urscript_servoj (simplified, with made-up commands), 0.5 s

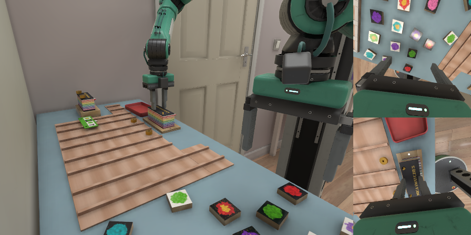R joints -10 71 -36 112 48 -59 -39, 317 -442 72, 1 -1 -100, -98 21 -1, 35. L joints 38 23 -66 97 44 -94 62, 496 66 138, 0 0 -100, 0 -100 0, 110. Torso joints 871. Base. Camera 816 143 304, -67 -66 -34, -70 71 0
right: servoj([-0.1766, 1.2318, -0.6270, 1.9626, 0.8396, -1.0329, -0.6772])
right: rq_move(174)
left: servoj([0.6661, 0.3981, -1.1460, 1.6983, 0.7612, -1.6403, 1.0853])
left: rq_move(0)
set_torso([0.871])
set_base([0.000, 0.000, 0.0000])

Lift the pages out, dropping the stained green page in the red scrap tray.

right: servoj([-0.1766, 1.2370, -0.6253, 1.9583, 0.8522, -1.0291, -0.6837])
right: rq_move(125)
set_base([0.000, 0.000, 0.0002])
